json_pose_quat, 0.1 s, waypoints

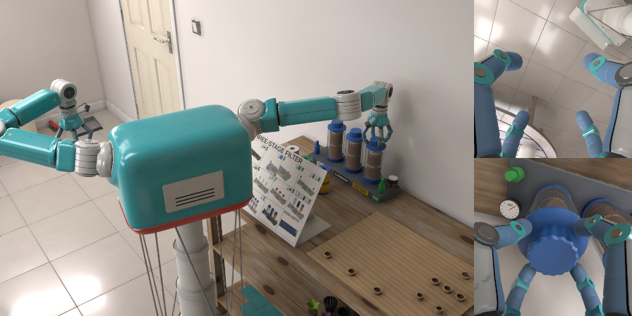R 69 -812 226, 0 0 -100, 95 -30 0, 58, tips 0 -36 123, 36 0 123, 0 35 123, -36 0 123. L 355 295 346, 0 0 -100, -9 -100 0, 80, tips 0 46 123, 47 0 123, 0 -47 123, -46 0 123. Base. Camera -1408 338 1259, 80 -30 -52, -38 -92 -5
{"right": {"position": [0.069, -0.812, 0.226], "rotation": [0.000, 0.807, 0.591, -0.001], "gripper": 0.058, "thumb": [0.000, -0.036, 0.123], "index": [0.036, 0.000, 0.123], "middle": [0.000, 0.035, 0.123], "ring": [-0.036, 0.000, 0.123]}, "left": {"position": [0.355, 0.295, 0.346], "rotation": [0.000, 0.999, -0.045, 0.002], "gripper": 0.080, "thumb": [0.000, 0.046, 0.123], "index": [0.047, 0.000, 0.123], "middle": [0.000, -0.047, 0.123], "ring": [-0.046, 0.000, 0.123]}, "base": [0.000, 0.000, 0.000]}

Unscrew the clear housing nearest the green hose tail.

{"right": {"position": [0.070, -0.812, 0.226], "rotation": [0.001, 0.808, 0.589, 0.000], "ring": [-0.035, 0.000, 0.123]}, "left": {"rotation": [-0.004, 0.999, -0.049, 0.002]}}
